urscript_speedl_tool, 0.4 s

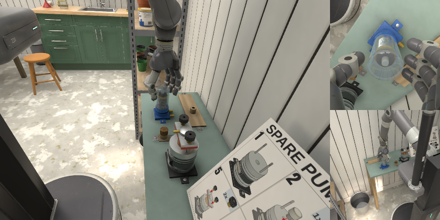R 11 358 626, 1 100 0, 70 -1 72, 69, tips 0 -47 176, 30 44 178, 0 45 179, -30 44 178. Base. Camera 481, 3 59 81, 100 -6 0

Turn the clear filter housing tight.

speedl(in_tool([-0.003, 0.000, 0.000, 0.01, 0.00, -2.05]), a=5)
rq_move(141)
set_thumb([0.000, 0.000, 0.000])
set_index([0.000, 0.000, 0.000])
set_middle([0.000, 0.000, 0.000])
set_ring([0.000, 0.000, 0.000])
set_base([0.000, 0.000, 0.000])
